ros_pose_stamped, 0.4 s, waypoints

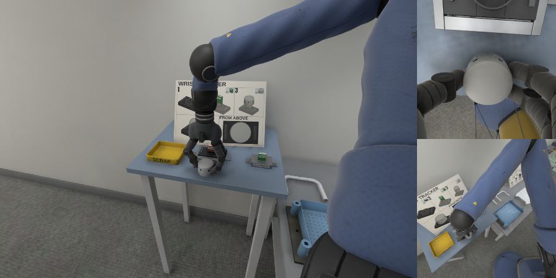R 557 -367 918, 0 0 -100, -77 -64 0, 49, tips 0 -36 176, 15 36 178, -15 35 178. Head -37 30. Camera 127 -61 1330, 70 -52 -50, -60 -80 0
pose: {position: {x: 0.5571, y: -0.3675, z: 0.9176}, orientation: {x: 0.906, y: -0.423, z: -0.001, w: 0.001}}
gripper: {position: 0.0491}
thumb: {thumb_x: 0.0000, thumb_y: -0.0362, thumb_z: 0.1762}
index: {index_x: 0.0152, index_y: 0.0355, index_z: 0.1779}
middle: {middle_x: -0.0152, middle_y: 0.0352, middle_z: 0.1778}
head: {pan: -0.641, tilt: 0.517}

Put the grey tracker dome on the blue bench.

pose: {position: {x: 0.5572, y: -0.3667, z: 0.9127}, orientation: {x: 0.907, y: -0.421, z: -0.001, w: 0.000}}
gripper: {position: 0.0469}
thumb: {thumb_x: 0.0000, thumb_y: -0.0373, thumb_z: 0.1762}
index: {index_x: 0.0152, index_y: 0.0366, index_z: 0.1779}
middle: {middle_x: -0.0152, middle_y: 0.0362, middle_z: 0.1778}
